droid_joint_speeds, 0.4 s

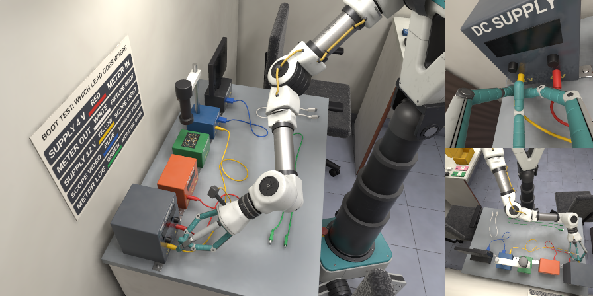R joints 47 2 -96 72 -8 -68 -113, 659 165 843, 80 5 -59, -49 -52 -70, 10, tips 0 -7 198, 2 6 195, 18 -10 179. Torso joints 470. Base. Camera 624 592 1635, -12 -69 -71, -99 16 0

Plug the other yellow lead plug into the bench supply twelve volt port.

[0.00, 0.00, 0.00, 0.00, 0.00, 0.00, 0.00, 0.86, 0.000, -0.052, 0.005, 0.053, 0.045, 0.011, 0.000, 0.000, 0.000, 0.000, 0.000, 0.000, 0.000]
